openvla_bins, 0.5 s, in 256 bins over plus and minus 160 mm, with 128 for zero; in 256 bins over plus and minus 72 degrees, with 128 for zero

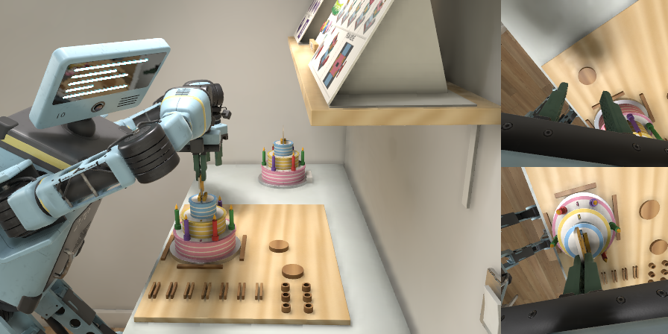R -132 24 1310, 2 95 32, 100 -1 -6, 3. L -121 -23 1569, 3 95 32, 67 22 -71, 50. Base. Camera 676, -2 -95 -32

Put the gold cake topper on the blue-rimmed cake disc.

128 137 130 128 128 128 10 128 128 128 128 128 128 116 128 128 128
